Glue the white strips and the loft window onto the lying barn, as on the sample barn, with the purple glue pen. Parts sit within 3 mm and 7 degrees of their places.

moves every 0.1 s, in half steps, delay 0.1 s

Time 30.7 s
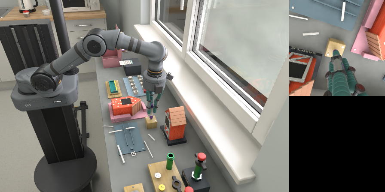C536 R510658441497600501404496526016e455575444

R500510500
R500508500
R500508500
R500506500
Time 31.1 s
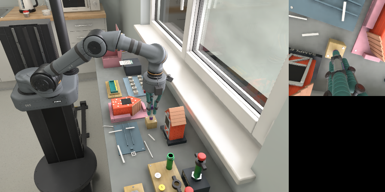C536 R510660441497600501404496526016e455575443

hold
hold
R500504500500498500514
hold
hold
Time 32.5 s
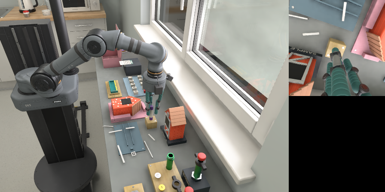C536 R510657441497600501403497526030e455575443

R500442494500492500497
R499456477500474500500
R498480460500456500496
R497506452501446499500
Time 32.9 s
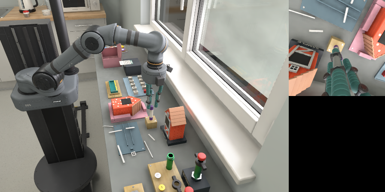C536 R510646438497600500401497512026e454572443

R497532452501444499500
R497558455500446497500
R499576459500450497500
R498586460500454497500
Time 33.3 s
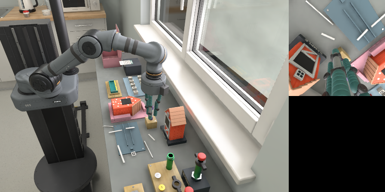C536 R509656428499600500404498471024e453573437

R498584463501458499500
R500574470501466499500
R500560479500476497500
R501542490500488497500
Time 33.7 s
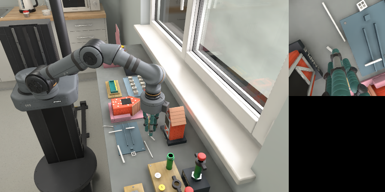C536 R509673420499600500417499445024e455580431

R500524497500496497500
hold
R500502500500500500500
hold
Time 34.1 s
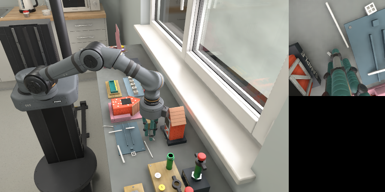C536 R509678420500600500419500441024e455583430

hold
R501500499
R501504496500504500500
R501508496
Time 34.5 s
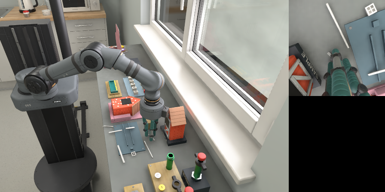C536 R509678419500600500419500442024e455583430

R501510499
R500508500
R500506500
R500506500
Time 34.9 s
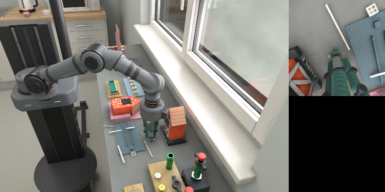C536 R509680419500600500418500443024e456584429

R500506500
R500500500500500500497
hold
hold
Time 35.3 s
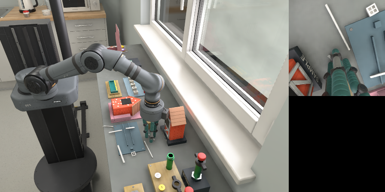C536 R509680419500600500418500443024e456584429

R500500500500500500508
hold
hold
R499500501
R498500506500500500490
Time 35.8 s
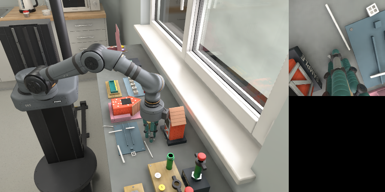C536 R509680419500600500418500443022e456584429

hold
hold
hold
hold
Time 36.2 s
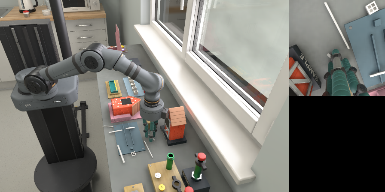C536 R509680420500600500418500443022e456584430

hold
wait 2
R500500500500500500497
hold
hold
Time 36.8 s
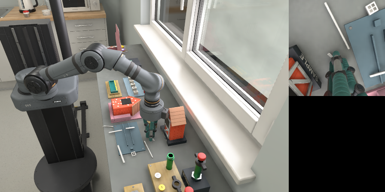C536 R509680420500600500418500443014e456584430

hold
R500498500
R499486501
R498472506498500496500
R483458522495504485500
R466450539491510471500
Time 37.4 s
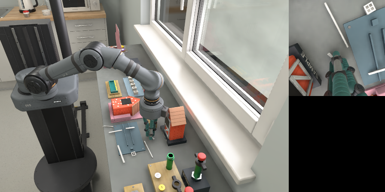C536 R509677420502600499418501443013e454581430

R456446549490514459500
R455448554493514454500
R454456558497512458500
R453462560501512466500
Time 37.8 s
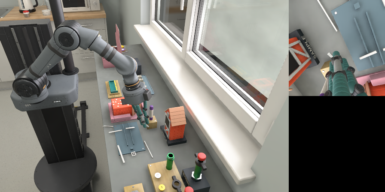C536 R501665430530595491416521450013e430563436

R449466564506512476500
R441470573512512492500
R434478578516514512500
R432490579519516533500
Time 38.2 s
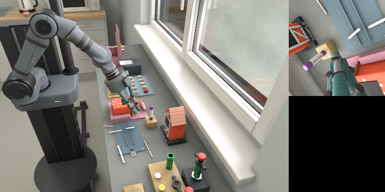C536 R489657444547588491418539458013e411555440

R431500581518516546500
R434502578516516551500
R443506564512512550500
R464518540507506538500
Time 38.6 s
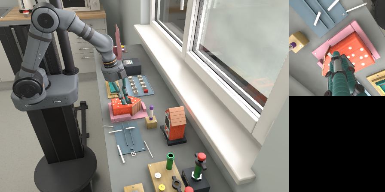C536 R474655460520598497406518473013e413552445

R484522521504504525500
R493514507502502513500
hold
hold
